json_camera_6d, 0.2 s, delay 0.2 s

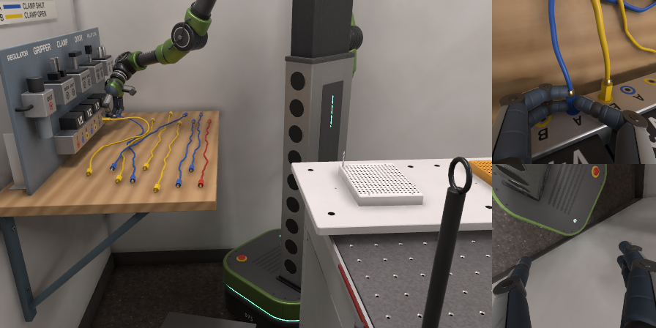R 332 30 1868, -37 80 48, -89 -45 6, 126, tips 0 -75 146, 12 74 147, -12 74 147. L -533 -183 1644, -17 98 8, -17 6 -98, 4, tips 0 8 125, 12 -14 131, -12 -13 131. Base. Camera 1346, -1 -93 -37
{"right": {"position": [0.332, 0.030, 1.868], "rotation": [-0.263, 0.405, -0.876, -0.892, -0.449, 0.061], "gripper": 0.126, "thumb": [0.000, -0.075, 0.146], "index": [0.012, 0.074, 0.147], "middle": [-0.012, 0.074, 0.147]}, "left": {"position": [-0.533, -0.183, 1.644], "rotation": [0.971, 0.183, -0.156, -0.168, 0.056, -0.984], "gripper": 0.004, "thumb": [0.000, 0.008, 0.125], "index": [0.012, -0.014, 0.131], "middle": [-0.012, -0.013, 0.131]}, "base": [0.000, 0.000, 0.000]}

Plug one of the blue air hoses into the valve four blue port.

{"right": {"position": [0.330, 0.030, 1.868], "rotation": [-0.263, 0.407, -0.875, -0.893, -0.446, 0.061], "gripper": 0.126, "thumb": [0.000, -0.075, 0.146], "index": [0.012, 0.074, 0.147], "middle": [-0.012, 0.074, 0.147]}, "left": {"position": [-0.529, -0.183, 1.645], "rotation": [0.970, 0.188, -0.153, -0.167, 0.061, -0.984], "gripper": 0.000, "thumb": [0.000, -0.007, 0.115], "index": [0.012, 0.003, 0.121], "middle": [-0.012, 0.005, 0.120]}, "base": [0.000, 0.000, 0.000]}
